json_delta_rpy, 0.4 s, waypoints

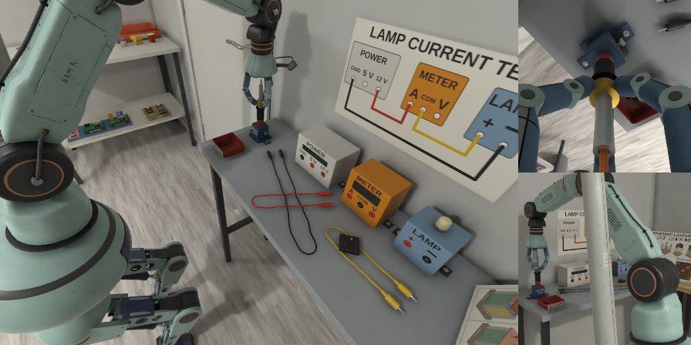R 524 157 938, 0 0 -100, -86 -51 0, 20, tips 0 -18 145, 15 9 146, -16 9 146. Base. Camera 189 -511 1317, 33 66 -68, 90 -44 1

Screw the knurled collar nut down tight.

{"arm": {"position": {"x": 0.8, "y": 0.7, "z": 1.0}, "rotation": {"roll": 0.0, "pitch": 0.0, "yaw": -0.8}, "grip": 0.04, "thumb": {"thumb_x": 0.0, "thumb_y": 8.0, "thumb_z": -3.0}, "index": {"index_x": -15.0, "index_y": -5.0, "index_z": -7.0}, "middle": {"middle_x": 13.0, "middle_y": -8.0, "middle_z": -7.0}}}
